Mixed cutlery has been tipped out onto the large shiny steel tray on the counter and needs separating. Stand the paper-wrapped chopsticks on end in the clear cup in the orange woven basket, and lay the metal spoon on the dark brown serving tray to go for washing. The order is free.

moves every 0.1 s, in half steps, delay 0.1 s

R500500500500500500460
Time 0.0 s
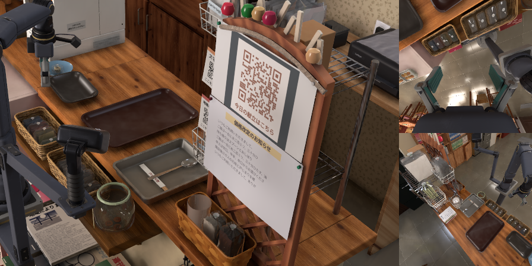C536 R400741649494600504524505403096e384680575

R510504497500498498460
R527510493502498496460
R552520485505496494500
R574528480505492490500
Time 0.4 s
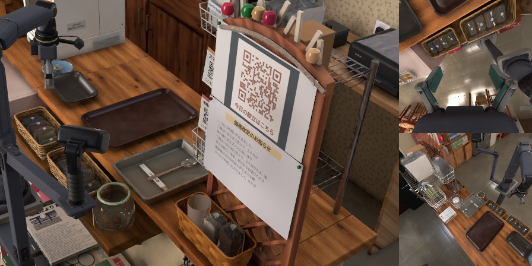C536 R404743648496600505526506404096e384680575

R589532477505490488460
R593536473505490488460
R593538473505490486460
R593536473505490486462
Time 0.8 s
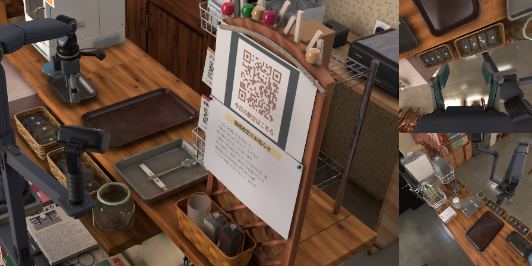C536 R424750643503600509533507406066e385680574

R593536475505492486500
R593538475505492486500
R593540475505490486500
R593542475505490486500
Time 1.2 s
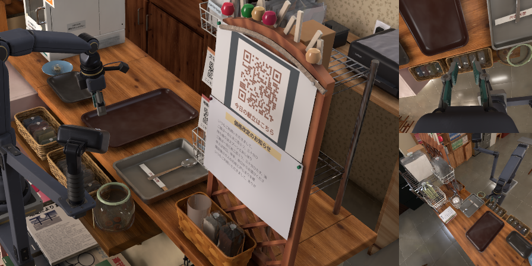C536 R445759637511598514541508409032e388680577

R593542475503490486500
R591542475503490486500
R591542475505492486500
R591544475506492484500
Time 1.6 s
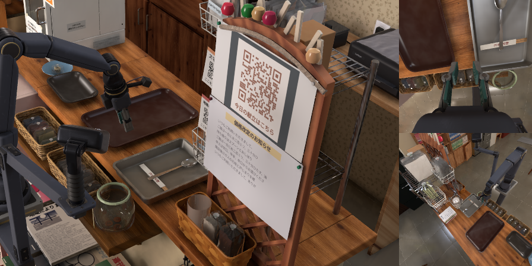C536 R465768631519596518548507413032e394682585

R589548477504490484500
R589550477503490486500
R587552479503492486500
R581556478504492484500
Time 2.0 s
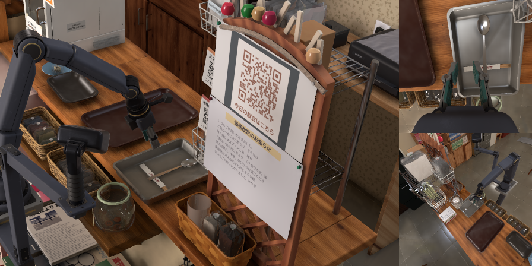C536 R485779626527594522555504417032e407686593

R568554483503492486500
R554548487501494490500
R537538492501496492500
R521530496
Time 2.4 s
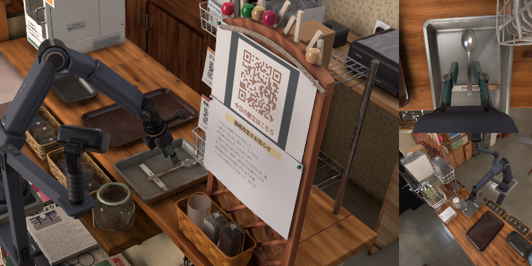C536 R498790622534591525560500420032e421692595

R510518499
R504508500
hold
hold
